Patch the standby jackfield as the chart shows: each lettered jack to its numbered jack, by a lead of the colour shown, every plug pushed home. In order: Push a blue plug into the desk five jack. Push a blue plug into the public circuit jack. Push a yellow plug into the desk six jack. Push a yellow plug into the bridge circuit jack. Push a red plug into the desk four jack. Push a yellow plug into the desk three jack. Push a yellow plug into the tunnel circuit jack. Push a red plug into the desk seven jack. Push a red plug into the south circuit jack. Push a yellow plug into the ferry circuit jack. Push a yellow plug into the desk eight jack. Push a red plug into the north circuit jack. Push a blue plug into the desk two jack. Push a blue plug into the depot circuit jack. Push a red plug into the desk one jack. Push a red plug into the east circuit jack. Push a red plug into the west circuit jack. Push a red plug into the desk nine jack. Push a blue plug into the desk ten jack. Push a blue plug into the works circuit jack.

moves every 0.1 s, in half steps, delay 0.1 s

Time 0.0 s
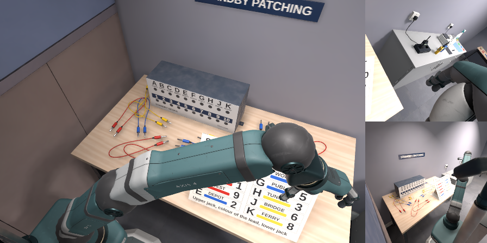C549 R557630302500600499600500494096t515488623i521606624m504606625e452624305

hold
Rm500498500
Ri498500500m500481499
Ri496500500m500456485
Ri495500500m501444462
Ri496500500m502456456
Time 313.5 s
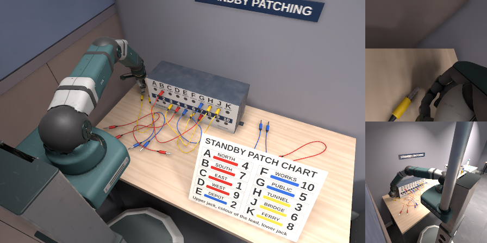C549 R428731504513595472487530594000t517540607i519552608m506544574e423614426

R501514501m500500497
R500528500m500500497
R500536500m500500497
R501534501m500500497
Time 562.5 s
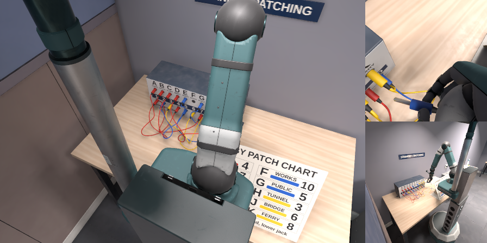C549 R523699413450578538571562466003t516533607i518556610m506545562e517561363

R385500544515522508500t502518488
R389506548520524510500
R401512551529524513500
R418520552535522515500
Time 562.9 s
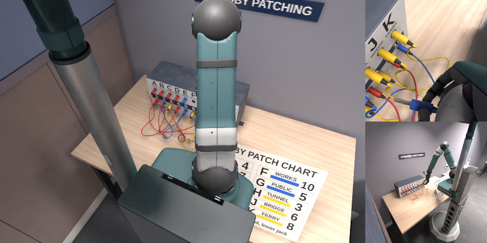C549 R501698422453571553561569462003t516533607i518556610m506545562e506562366

R442526553538520518500
R463528550541518518500
R478530548539514516500
R490528544533512514500
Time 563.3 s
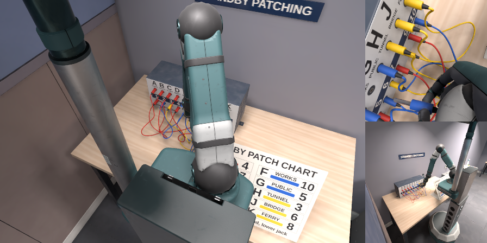C549 R489703434456549576548584474003t515533607i518556610m506545562e499569376

R501524541522508509500
R507518531513506504500
R507510517t502515491i505478481
Rt502511494i505481485m500500499
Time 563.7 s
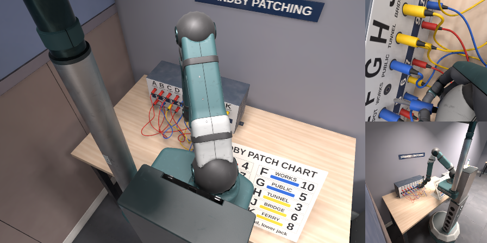C549 R488707443459532585541590486003t515533607i518556610m506545562e497578386

Rt501506496i504484488
Rt501505497
hold
hold
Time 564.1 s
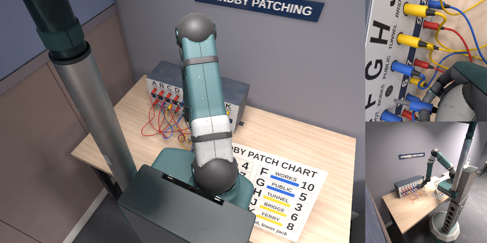C549 R489707444459531586540590486003t515533607i518556609m506545561e497579386

R501500501499504501500
R503500503497508506500
R503498503497510506500m500500501
R503498503497508506500
